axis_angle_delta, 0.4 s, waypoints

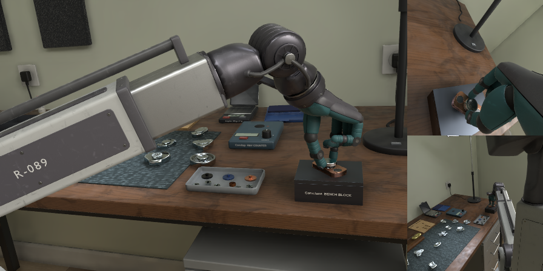R 506 -469 66, 0 1 -100, 81 -58 0, 5, tips 11 30 123, 21 63 123, 7 37 87, -9 32 79, -18 32 70. Base. Camera -171 -635 348, 81 50 -31, 49 -86 -10

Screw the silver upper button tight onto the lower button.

position: 0.0 -0.1 0.0; gripper: 1.1; thumb: 0.5 -0.4 -0.1; index: -0.6 0.5 0.0; middle: 0.0 0.0 0.0; little: 0.0 0.0 0.0
base: 0.0 0.0 0.0
